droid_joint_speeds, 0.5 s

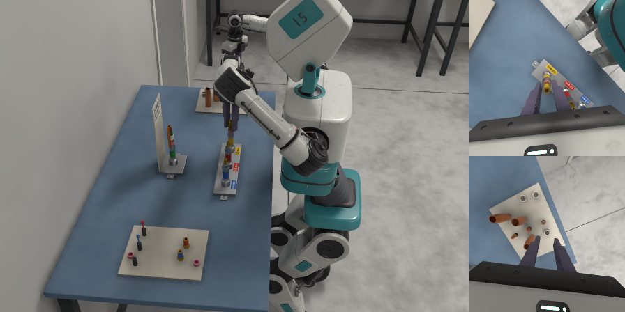R joints 125 80 -115 88 -84 100 -146, 411 -524 960, 0 0 -100, -45 -89 0, 36. L joints 129 -6 -110 90 -48 71 137, 347 -94 975, 0 0 -100, -83 56 0, 28. Torso joints 305. Base. Camera 78 1370 2008, 13 -77 -62, -98 -18 1

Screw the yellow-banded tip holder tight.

[0.00, 0.00, 0.00, 0.00, 0.00, 0.00, 0.00, 0.72, 0.09, -0.04, -0.09, 0.00, 0.13, -0.08, 0.53, 1.00, 0.000, 0.000, 0.000, 0.000]
